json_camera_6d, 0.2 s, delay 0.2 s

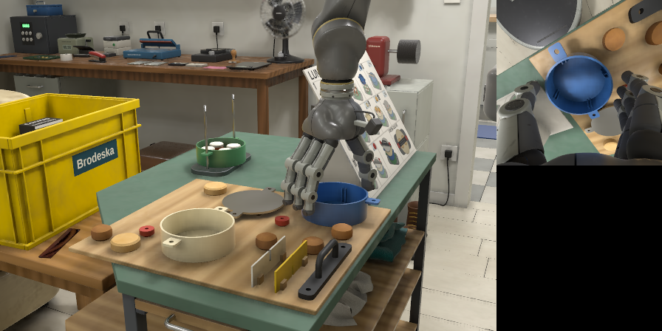R 162 44 1038, 2 95 30, -85 18 -50, 146, tips 0 -86 177, 30 84 178, 0 83 178, -30 84 178. Base. Camera 415, -2 -95 -30
{"arm": {"position": [0.162, 0.044, 1.038], "rotation": [0.534, 0.242, -0.810, -0.845, 0.179, -0.503], "gripper": 0.146, "thumb": [0.000, -0.086, 0.177], "index": [0.030, 0.084, 0.178], "middle": [0.000, 0.083, 0.178], "ring": [-0.030, 0.084, 0.178]}, "base": [0.000, 0.000, 0.000]}

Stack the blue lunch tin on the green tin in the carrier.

{"arm": {"position": [0.162, 0.051, 1.040], "rotation": [0.536, 0.246, -0.807, -0.844, 0.179, -0.506], "gripper": 0.132, "thumb": [0.000, -0.075, 0.179], "index": [0.030, 0.076, 0.180], "middle": [0.000, 0.075, 0.180], "ring": [-0.030, 0.076, 0.180]}, "base": [0.000, 0.000, 0.000]}
